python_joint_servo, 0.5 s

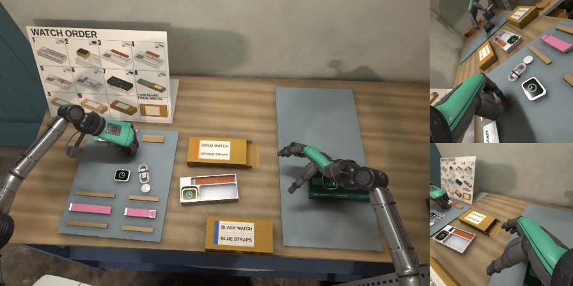R joints 73 83 -60 96 126 -54 1, 532 -318 109, -14 62 -77, 98 20 -1, 95, tips 15 -8 124, 21 101 125, 4 102 125, -12 102 122, -28 99 105. L joints 91 39 -77 66 114 -75 -67, 608 159 25, 0 -1 -100, -2 100 -1, 0, tips 15 -35 123, 16 -55 125, 7 -44 68, -10 -40 61, -21 -40 55. Torso joints 172. Base. Camera 186 -154 907, 47 4 -88, 6 -100 -2
right.servo_j([1.279, 1.453, -1.046, 1.672, 2.191, -0.950, 0.023])
right.gripper.move(0.095)
right.move_thumb(0.015, -0.008, 0.124)
right.move_index(0.021, 0.101, 0.125)
right.move_middle(0.004, 0.102, 0.125)
right.move_ring(-0.012, 0.102, 0.122)
right.move_little(-0.028, 0.099, 0.105)
left.servo_j([1.583, 0.685, -1.345, 1.156, 1.988, -1.306, -1.177])
left.gripper.move(0.000)
left.move_thumb(0.015, -0.035, 0.123)
left.move_index(0.016, -0.055, 0.125)
left.move_middle(0.007, -0.044, 0.068)
left.move_ring(-0.010, -0.040, 0.061)
left.move_little(-0.021, -0.040, 0.055)
torso.move(0.172)
base.move(0.000, 0.000, 0.000)

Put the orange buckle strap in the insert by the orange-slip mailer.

right.servo_j([1.279, 1.453, -1.046, 1.672, 2.190, -0.951, 0.024])
right.gripper.move(0.094)
right.move_middle(0.004, 0.103, 0.125)
right.move_ring(-0.012, 0.103, 0.122)
right.move_little(-0.028, 0.101, 0.104)
left.servo_j([1.561, 0.751, -1.337, 1.273, 1.982, -1.283, -1.132])
left.move_thumb(0.016, -0.038, 0.123)
left.move_index(0.016, -0.053, 0.124)
left.move_middle(0.007, -0.044, 0.066)
left.move_ring(-0.010, -0.041, 0.059)
left.move_little(-0.021, -0.041, 0.054)
